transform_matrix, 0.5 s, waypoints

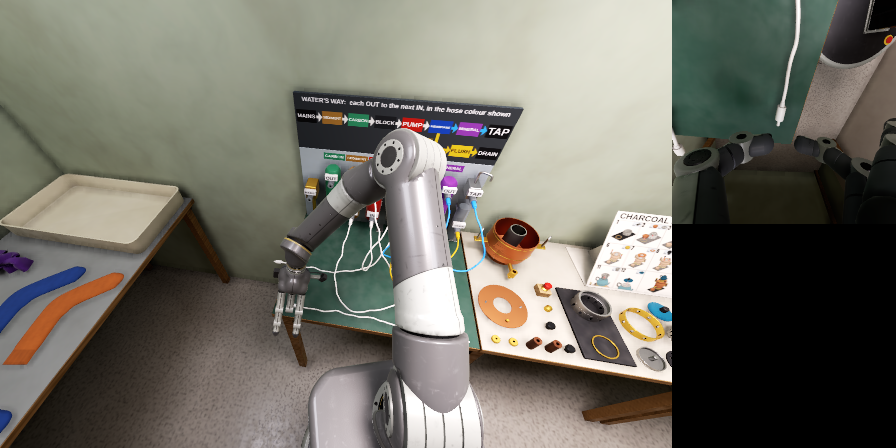R 467 239 844, -7 20 -98, -98 15 11, 24, tips 0 -24 158, 30 125 157, 0 23 160, -30 125 157. Base. Head -8 48. Camera 18 146 1712, 66 -9 -74, -14 -99 0
matrix: -0.170 -0.983 -0.074 0.467 -0.967 0.152 0.203 0.239 -0.188 0.106 -0.976 0.844; gripper: 0.024; thumb: 0.000 -0.024 0.158; index: 0.030 0.125 0.157; middle: 0.000 0.023 0.160; ring: -0.030 0.125 0.157
base: 0.000 0.000 0.000
head: -0.141 0.838

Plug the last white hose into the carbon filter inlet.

matrix: -0.155 -0.985 -0.076 0.463 -0.970 0.137 0.201 0.227 -0.187 0.105 -0.977 0.786; thumb: 0.000 -0.024 0.159; index: 0.030 0.124 0.157; middle: 0.000 0.022 0.160
